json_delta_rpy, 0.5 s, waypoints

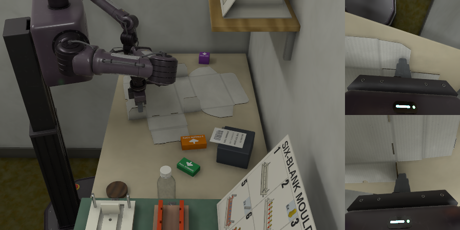R 305 -43 78, 1 8 -100, -6 -100 -8, 0. L 326 336 15, 0 0 -100, 7 100 0, 0. Base. Camera 131 -1416 1174, 17 75 -64, 97 -24 -2

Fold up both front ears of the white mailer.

{"right": {"position": {"x": 5.0, "y": 69.2, "z": -33.3}, "rotation": {"roll": -1.3, "pitch": 0.1, "yaw": 0.0}}, "left": {"position": {"x": 0.8, "y": 0.2, "z": -6.7}, "rotation": {"roll": -0.3, "pitch": -0.1, "yaw": 0.1}}}
